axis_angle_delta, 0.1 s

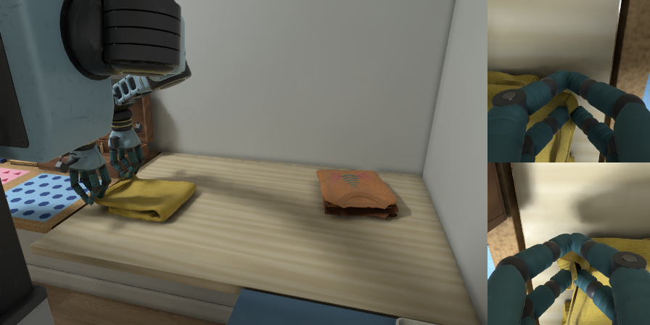R 464 118 46, 0 0 -100, 0 -100 0, 0, tips 19 -2 131, 19 6 133, -19 12 131, -19 -3 131. L 306 118 46, 0 0 -100, 0 100 0, 0, tips 19 4 130, 19 -5 133, -19 -6 133, -19 9 133. Base. Camera -357 -507 465, 88 28 -38, 30 -95 -2

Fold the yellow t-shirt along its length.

right position: -0.3 0.5 -0.4; rotation: 0.99 0.13 0.00 1.7; thumb: 0.0 3.0 -2.2; index: 0.0 -4.4 -4.0; middle: 0.0 -4.2 -3.4; ring: 0.0 4.0 -3.7
left position: 0.0 0.3 -0.4; rotation: 0.99 -0.14 0.00 1.5; thumb: 0.0 -2.8 -2.0; index: 0.0 4.4 -3.9; middle: 0.0 4.6 -4.1; ring: 0.0 -4.6 -3.9
base: 0.0 0.0 0.0
